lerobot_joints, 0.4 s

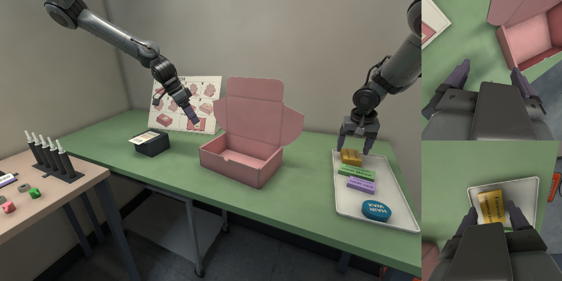R joints 26 35 -43 54 -43 -30 64, 504 -375 51, 21 2 -98, 9 -100 0, 70. L joints 41 59 -91 109 -27 -23 72, 347 195 159, 21 -38 -90, -70 -70 13, 94. Torso joints 692. Base. Camera -307 -278 445, 77 47 -44, 49 -87 -7
{"right_j1.pos": 26.3, "right_j2.pos": 35.0, "right_j3.pos": -43.2, "right_j4.pos": 53.7, "right_j5.pos": -42.6, "right_j6.pos": -30.3, "right_j7.pos": 63.6, "right_grip.pos": 74, "left_j1.pos": 41.4, "left_j2.pos": 59.4, "left_j3.pos": -91.3, "left_j4.pos": 109.2, "left_j5.pos": -27.3, "left_j6.pos": -22.5, "left_j7.pos": 72.0, "left_grip.pos": 100, "t1.pos": 691.8, "forward.pos": 0.0, "left.pos": 0.0, "turn_left.pos": 0.0}

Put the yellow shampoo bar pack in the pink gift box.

{"right_j1.pos": 28.4, "right_j2.pos": 30.6, "right_j3.pos": -45.1, "right_j4.pos": 43.3, "right_j5.pos": -38.8, "right_j6.pos": -26.2, "right_j7.pos": 58.1, "right_grip.pos": 74, "left_j1.pos": 41.3, "left_j2.pos": 59.4, "left_j3.pos": -91.3, "left_j4.pos": 109.2, "left_j5.pos": -27.2, "left_j6.pos": -22.5, "left_j7.pos": 72.0, "left_grip.pos": 100, "t1.pos": 691.8, "forward.pos": 0.0, "left.pos": 0.0, "turn_left.pos": 0.0}
